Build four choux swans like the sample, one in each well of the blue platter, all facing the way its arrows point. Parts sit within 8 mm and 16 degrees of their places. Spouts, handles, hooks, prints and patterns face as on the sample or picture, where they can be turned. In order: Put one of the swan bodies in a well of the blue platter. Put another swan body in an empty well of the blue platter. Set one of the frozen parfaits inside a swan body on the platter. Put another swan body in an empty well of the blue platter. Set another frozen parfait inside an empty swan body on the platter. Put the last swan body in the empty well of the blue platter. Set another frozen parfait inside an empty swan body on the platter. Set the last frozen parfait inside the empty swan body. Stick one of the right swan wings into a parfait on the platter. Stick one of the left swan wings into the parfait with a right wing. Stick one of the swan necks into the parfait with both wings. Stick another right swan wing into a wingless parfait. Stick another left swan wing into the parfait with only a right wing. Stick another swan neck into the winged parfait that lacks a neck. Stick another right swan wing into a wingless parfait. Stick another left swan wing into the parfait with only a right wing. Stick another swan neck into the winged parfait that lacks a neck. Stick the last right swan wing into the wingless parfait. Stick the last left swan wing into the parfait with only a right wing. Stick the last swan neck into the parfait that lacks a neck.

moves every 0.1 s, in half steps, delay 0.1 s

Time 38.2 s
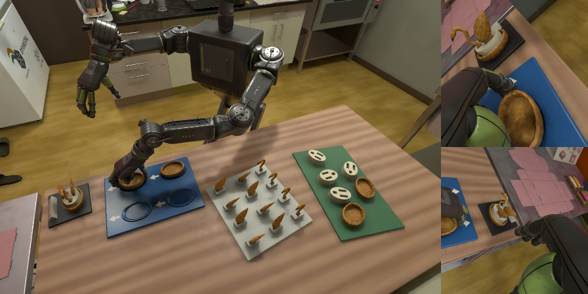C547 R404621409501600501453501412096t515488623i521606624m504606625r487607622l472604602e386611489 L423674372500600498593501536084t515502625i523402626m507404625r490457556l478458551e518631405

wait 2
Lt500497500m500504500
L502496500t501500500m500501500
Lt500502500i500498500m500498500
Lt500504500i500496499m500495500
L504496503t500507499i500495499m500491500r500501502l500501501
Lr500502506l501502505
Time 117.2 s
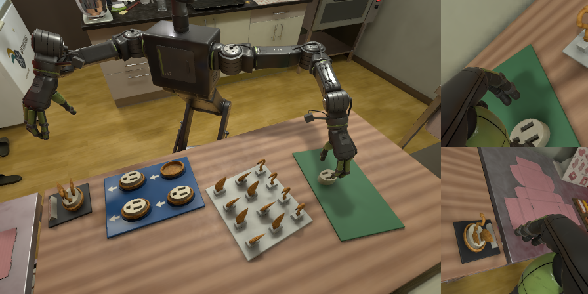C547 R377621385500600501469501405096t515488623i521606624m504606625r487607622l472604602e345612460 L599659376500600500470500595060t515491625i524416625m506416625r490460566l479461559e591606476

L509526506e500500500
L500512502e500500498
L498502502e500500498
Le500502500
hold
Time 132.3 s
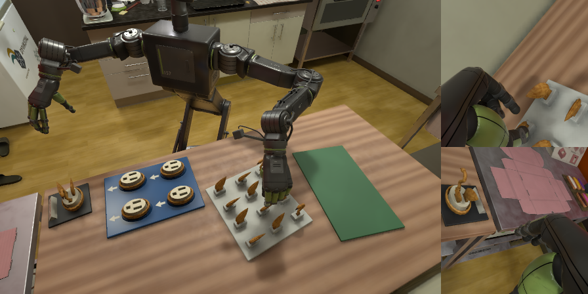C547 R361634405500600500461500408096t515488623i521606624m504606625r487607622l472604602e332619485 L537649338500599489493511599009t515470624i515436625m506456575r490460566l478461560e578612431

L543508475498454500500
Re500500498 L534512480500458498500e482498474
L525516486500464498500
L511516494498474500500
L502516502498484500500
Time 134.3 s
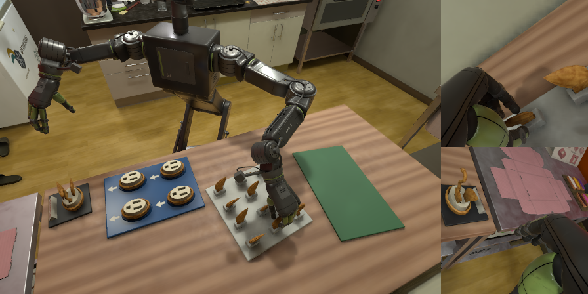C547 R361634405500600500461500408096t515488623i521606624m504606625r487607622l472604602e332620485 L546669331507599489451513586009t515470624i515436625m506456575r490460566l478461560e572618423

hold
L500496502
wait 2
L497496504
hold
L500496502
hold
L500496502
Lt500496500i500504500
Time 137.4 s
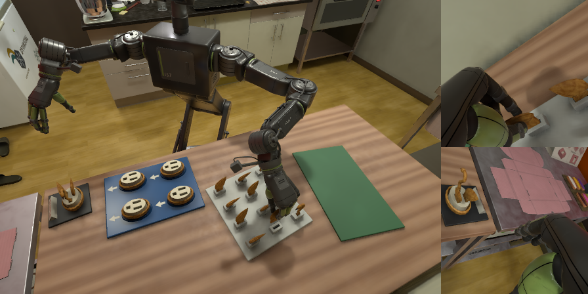C547 R361634405500600500461500408096t515488623i521606624m504606625r487607622l472604602e332620485 L542658333506599489451513586000t515464624i516443626m507456566r490458559l479460553e572616423

L393452539500504500500e471484468
L380466543500504498500e463490461
L378476543500504500500r500500501e449494454
L378486543500504500500t501497499m500500501e444494453
L378494545500504500500e436494452
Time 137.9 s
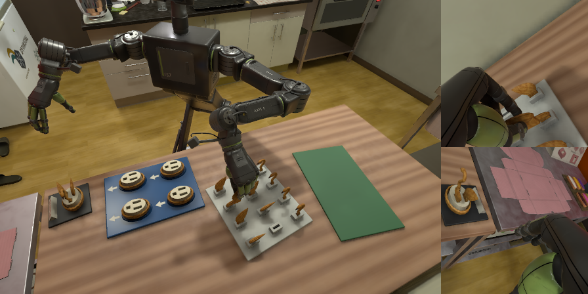C547 R361634405500600500461500408096t515488623i521606624m504606625r487607622l472604602e332620485 L512648343506599488454514588000t515464624i516443626m507456567r490459560l478460554e563613415

L378498545500506500500
L378498545500506500500
L378500545500504500500
Re500498500 L376502546500504500500e402480460
L376502544500506500500e398446469
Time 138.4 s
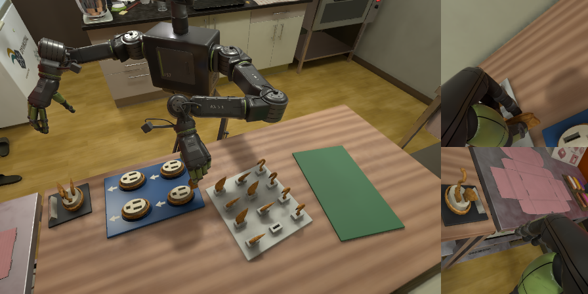C547 R361634405500600500461500408096t515488623i521606624m504606625r487607622l472604602e332620485 L478649356506599487458514590000t515464624i516443626m507456568r490459560l478460554e542613402

L378500545500506500500e394434478
L380500545500504500500e388432490
L380502545500504500500e380438500
L384504544500504500500e380458508
L389506541500504502500e388482514
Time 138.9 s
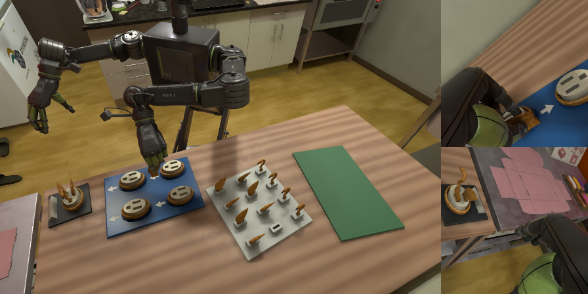C547 R361634405500600500461500408096t515488623i521606624m504606625r487607622l472604602e332619485 L445650368507599486462515591000t515464624i516443626m507456568r490459560l478460554e511597398

L404508535498504502500e404502515
L423510531e422512514
L452514520500504500500
L478518510
L495514505
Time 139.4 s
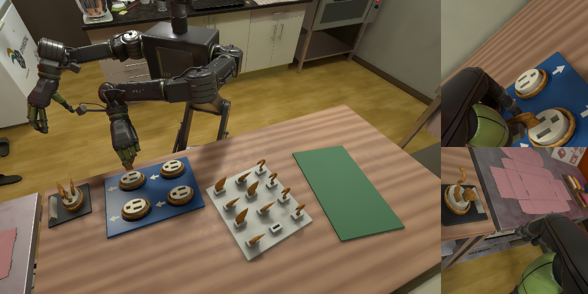C547 R361634405500600500461500408096t515488623i521606624m504606625r487607622l472604602e332619485 L424653375507599485465516592000t515464624i516443626m507456568r490459560l478460554e488596402

L502504502500500502500
hold
hold
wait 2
L504500501
L506500499
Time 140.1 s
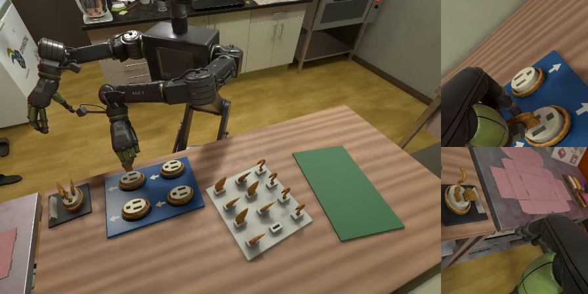C547 R361634405500600500461500408096t515488623i521606624m504606625r487607622l472604602e332619485 L423654376506599485465516592000t515464624i516443626m507456568r490459560l478460554e487597402

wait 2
L502498502
hold
L502502502
L504506503500498500500
L503508505500496500500
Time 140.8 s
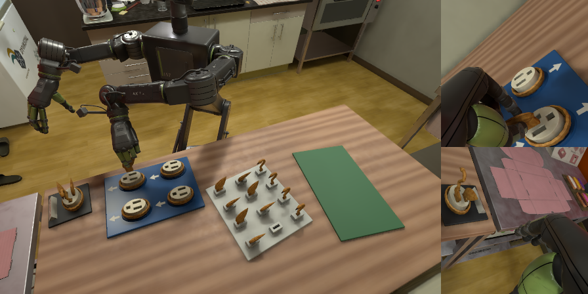C547 R361634405500600500461500408096t515488623i521606624m504606625r487607622l472604602e332619485 L423655375506599485465516592000t515464624i516443626m507456568r490459560l478460554e487598402

L503508505
L505510505500496500500
L506510503
L504510503
L502508502
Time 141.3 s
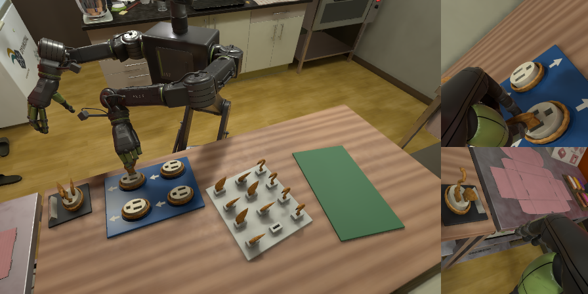C547 R361634405500600500461500408096t515488623i521606624m504606625r487607622l472604602e332619485 L424658376507599485462516591000t515464624i516443626m507456568r490459560l478460554e486600401

L502508502
L502508500
L504510501
L504510503
L502510502
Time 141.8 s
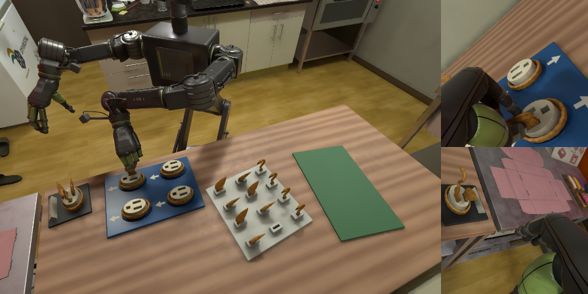C547 R361634405500600500461500408096t515488623i521606624m504606625r487607622l472604602e332619485 L424661376507599485462516591000t515464624i516443626m507456568r490459560l478460554e486602401

L502508502
L502508500
L502508500
L504506501
L504504503
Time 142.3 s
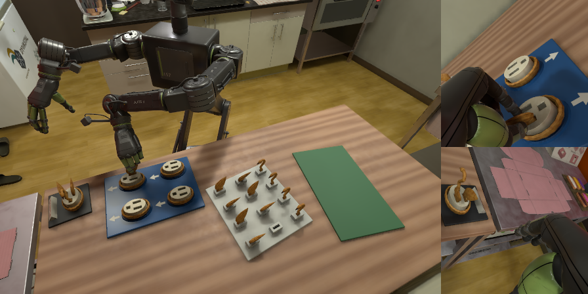C547 R361634405500600500461500408096t515488623i521606624m504606625r487607622l472604602e332619485 L424664376507599485462516591000t515464624i516443626m507456568r490459560l478460554e486603401

L502504502
L502498500
hold
hold
hold
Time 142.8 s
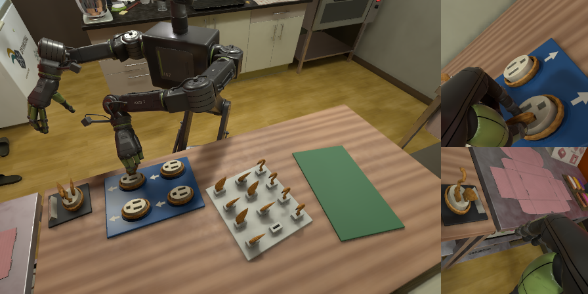C547 R361634405500600500461500408096t515488623i521606624m504606625r487607622l472604602e332619485 L424664376507599485462516591000t515464624i516443626m507456568r490459560l478460554e486604401

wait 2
Lt500497500i500503499
Lt500499500i500501500
L502498502t500501500i500499500
Lt500503500i500497500
Lt500505500i499495500
hold
Lt500502500i499496500m500500502r500500502l500500502
Lt500501500
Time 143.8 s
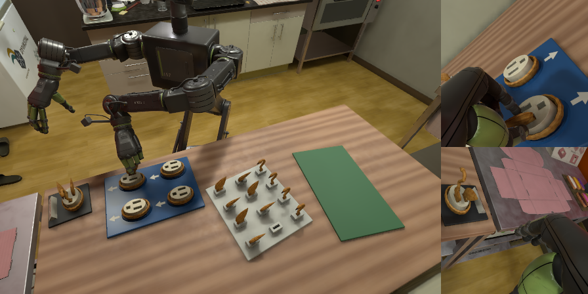C547 R361634405500600500461500408096t515488623i521606624m504606625r487607622l472604602e332619485 L424664376507599485462516591007t515469624i515438626m507456568r490459560l478460554e486604401

Lm500500502
Lt500501500m500500502r500500502l500500502
Lm500500502
Lm499500502r499500502
L504494501m499500502l500500501
L502488502i500501500r500500502
L501478506m500500502r500501501
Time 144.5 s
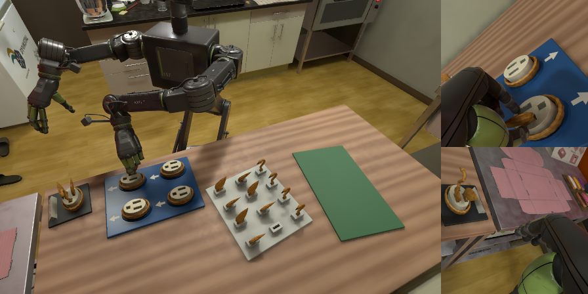C547 R361634405500600500461500408096t515488623i521606624m504606625r487607622l472604602e332619485 L424664376507599485462516591009t515470624i515436626m506456573r490459564l478460558e486603401

L501466504502500500500r500501501l501501501
L508458499
L538454483502498500500
L570458464504498503500
L597474447506496503500e594480485
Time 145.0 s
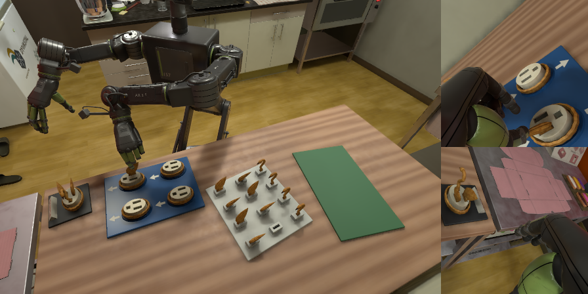C547 R361634405500600500461500408096t515488623i521606624m504606625r487607622l472604602e332619485 L428654374506599487462515591009t515470624i515436626m506456575r490460566l479461559e489599401

L613490439506496503500e604490489
L617496438508496503500e609496496
L617498438508496503500
L617498438508496503500
L618500436508496503500
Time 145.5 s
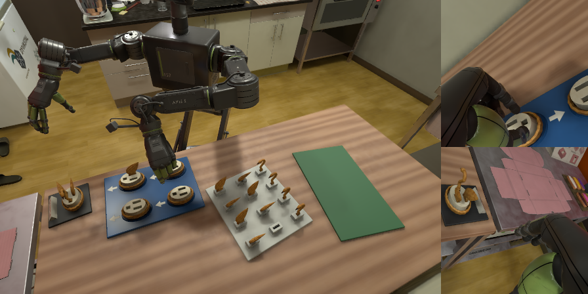C547 R361634405500600500461500408096t515488623i521606624m504606625r487607622l472604602e332620485 L458652357504600494458507591009t515470624i515436626m506456575r490460566l479461559e518597398

L618500436508496503500e588506520
L619502437508496503500e577506522
L618502436507496505500e567510523
L617504438507494505500e555514520
L617502438508494503500e543514518
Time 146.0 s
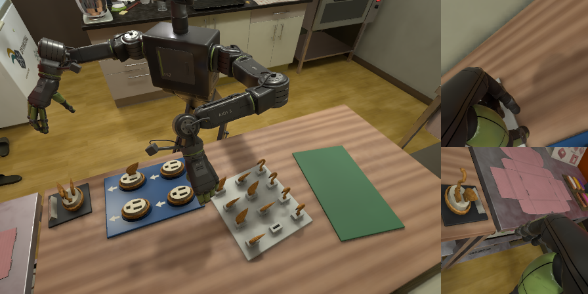C547 R361634405500600500461500408096t515488623i521606624m504606625r487607622l472604602e332619485 L490653339499600502455498589009t515470624i515436626m506456575r490460566l479461559e541599403

L615504438508496503500e532514514
L615508440506496503500e523512510
L611510441504496503500
L597512449504498503500
L579514460504498503500
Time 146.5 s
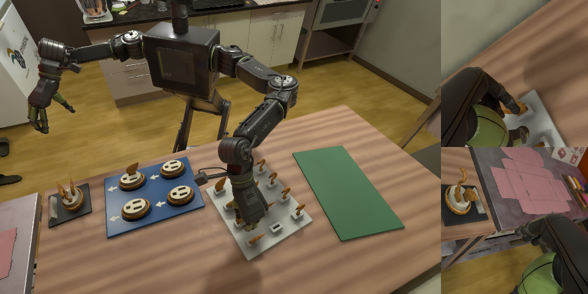C547 R361634405500600500461500408096t515488623i521606624m504606625r487607622l472604602e332620485 L520656322496599509451490587009t515470624i515436626m506456575r490460566l479461559e550603406

L547520476504498503500
L520524489
L504514499
hold
hold
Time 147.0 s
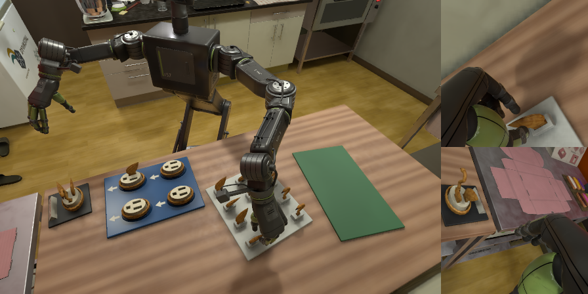C547 R361634405500600500461500408096t515488623i521606624m504606625r487607622l472604602e332619485 L529661317494599512451487586009t515470624i515436626m506456575r490460566l479461559e548607405

hold
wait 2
L498498502
L495496503
hold
hold
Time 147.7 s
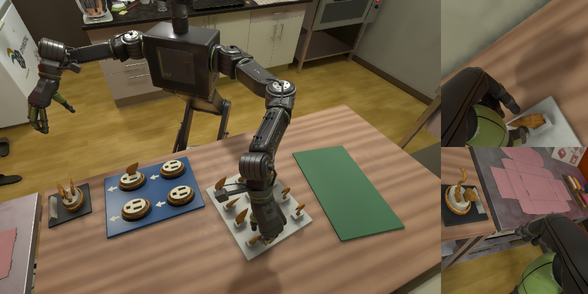C547 R361634405500600500461500408096t515488623i521606624m504606625r487607622l472604602e332619485 L529661317494599511451487586009t515470624i515436626m506456575r490460566l479461559e548607405

hold
L502510500
L504522501
L502532502
L500536502
L500528502
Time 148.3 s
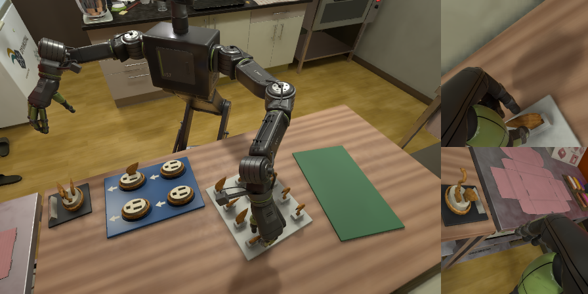C547 R361634405500600500461500408096t515488623i521606624m504606625r487607622l472604602e332619485 L529665317494599511451487586009t515470624i515436626m506456575r490460566l479461559e548609405

L500514502
hold
hold
hold
Lt500495500i501506500
hold
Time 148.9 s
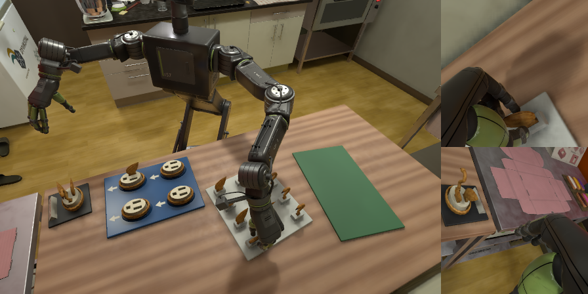C547 R361634405500600500461500408096t515488623i521606624m504606625r487607622l472604602e332619485 L529670317494599511451487586008t515470624i515437626m506456575r490460566l479461559e548611405

Li501507500
Lt500496500i501506500
Lt500501500i501507500
Lt500497499i500505498m500500499
Lt501492497i501508496m500500497r500500497l500500498
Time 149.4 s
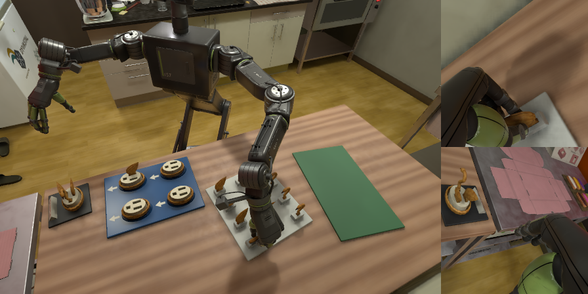C547 R361634405500600500461500408096t515488623i521606624m504606625r487607622l472604602e332619485 L529670317494599511451487586002t515467625i516445627m506456575r490460566l479461559e548611405

Lt501489497i501504497
Lt501490497m500500497r500500497l501500497
Lt501493498m500500497r500500497
Li501507498m500500497l501499498
Lm500500497r500500497l500500498
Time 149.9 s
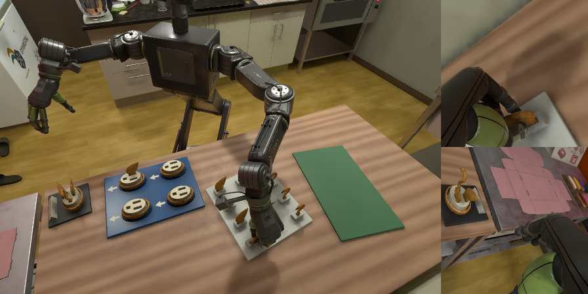C547 R361634405500600500461500408096t515488623i521606624m504606625r487607622l472604602e332619485 L529670317494599512451487586000t515465624i517444625m506456570r490460562l479461556e548611405

hold
L500492502i501506498m500500497r500499498l500499498
L500480502t500495499
L497470504t500496499i500505498r500498499e498484500
L493464507e500480502
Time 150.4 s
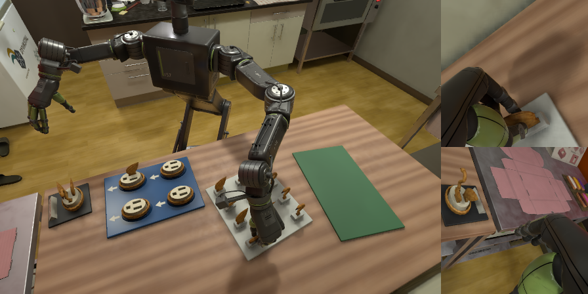C547 R361634405500600500461500408096t515488623i521606624m504606625r487607622l472604602e332619485 L529667317494599511451487586000t515465624i517445626m506456566r490459559l478459553e548610405

L475462516t501496499m500500501r500499500l500500501e501480504
L450462529500502500500i501504499r500500501e502482502
L421462540500504502500e500482502
L401468549m500500501e489482496
L390472555502504500500r500500501e476480489
